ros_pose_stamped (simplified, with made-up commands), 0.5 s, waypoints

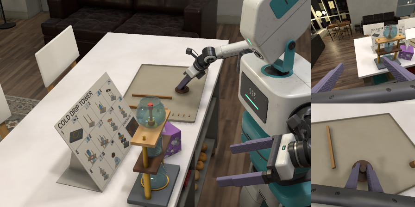R 196 -680 35, 38 -47 -80, -78 -62 0, 22. L 356 318 349, 74 -52 -42, -58 -82 0, 128. Base. Camera 707 1114 1055, -17 -84 -52, -97 23 -4
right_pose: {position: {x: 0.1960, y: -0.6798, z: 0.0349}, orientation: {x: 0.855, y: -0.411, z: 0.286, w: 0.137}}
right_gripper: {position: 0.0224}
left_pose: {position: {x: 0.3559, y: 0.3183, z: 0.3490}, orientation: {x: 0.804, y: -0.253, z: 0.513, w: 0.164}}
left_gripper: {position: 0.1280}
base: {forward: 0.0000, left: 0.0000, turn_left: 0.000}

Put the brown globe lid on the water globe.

right_pose: {position: {x: 0.1957, y: -0.6790, z: 0.0716}, orientation: {x: 0.855, y: -0.411, z: 0.286, w: 0.138}}
right_gripper: {position: 0.0000}
left_pose: {position: {x: 0.3559, y: 0.3183, z: 0.3490}, orientation: {x: 0.803, y: -0.253, z: 0.514, w: 0.164}}
